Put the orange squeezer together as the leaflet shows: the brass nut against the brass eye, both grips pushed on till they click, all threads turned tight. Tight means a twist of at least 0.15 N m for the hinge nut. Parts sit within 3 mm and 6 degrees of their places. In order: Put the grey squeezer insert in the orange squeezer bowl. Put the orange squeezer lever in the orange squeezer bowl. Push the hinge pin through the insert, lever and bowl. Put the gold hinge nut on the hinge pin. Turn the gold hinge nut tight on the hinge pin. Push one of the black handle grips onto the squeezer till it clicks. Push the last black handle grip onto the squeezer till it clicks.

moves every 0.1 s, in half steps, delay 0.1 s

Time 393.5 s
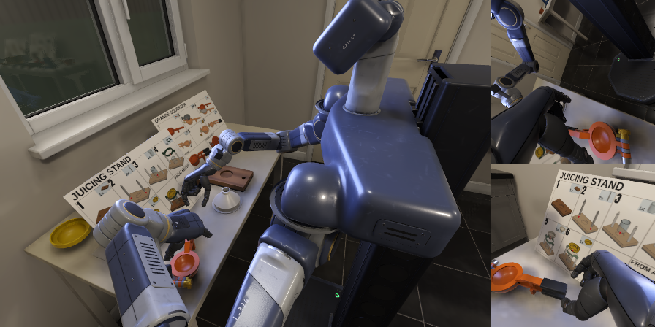C535 R454641398495586449400497505024t514520624i515574625m506543574r490540566l478539559e538628472 L459632348482595526419500442071t515511623i515395624m506457574r490460566l479461560e483583257

R528456488
R515476494
hold
hold
R503500501
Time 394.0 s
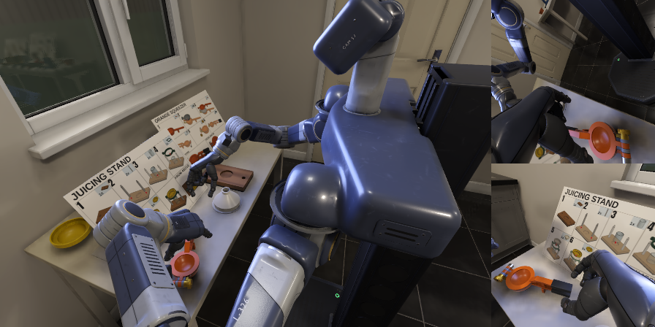C535 R460630396495586449400497505024t514520624i515574625m506543574r490540566l478539559e536624474 L459632348482595526419500442071t515511623i515395624m506457574r490460566l479461560e483583257

hold
hold
hold
hold
hold
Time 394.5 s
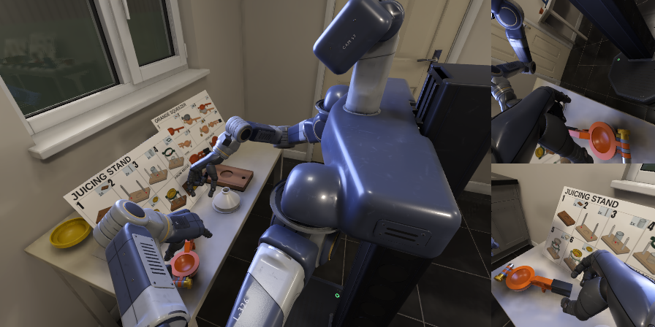C535 R460630396495586449400497505024t514520624i515574625m506543574r490540566l478539559e536624474 L459632348482595526419500442071t515511623i515395624m506457574r490460566l479461560e483583257

hold
hold
hold
hold
hold
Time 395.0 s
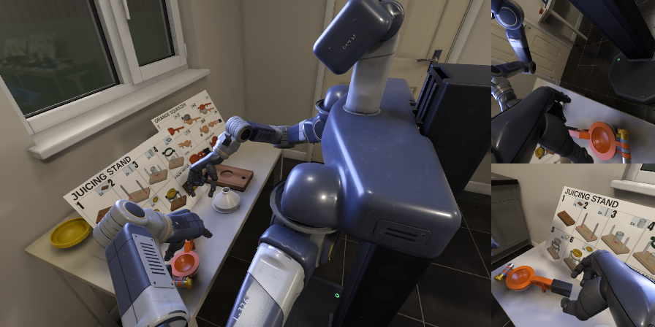C535 R460630396495586449400497505024t514520624i515574625m506543574r490540566l478539559e536624474 L459632348482595526419500442071t515511623i515395624m506457574r490460566l479461560e483583257

done
